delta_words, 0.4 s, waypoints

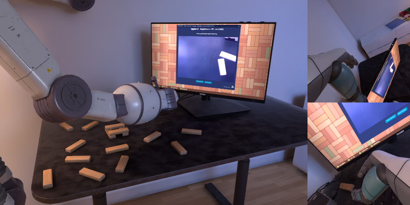R 16 391 1172, -52 46 72, 81 0 59, 25, tips 21 26 153, 22 89 154, 9 54 93. L 101 -174 1161, 0 100 0, -86 0 -50, 119, tips 21 14 152, 30 -130 154, 6 -130 154. Camera 424, 0 32 95, 100 1 0

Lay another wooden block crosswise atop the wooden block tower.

R left 32 down 19 away 44 tipaway 0 close 1t500500500i500500500m500500499 L right 0t500500500i500500500m500500500
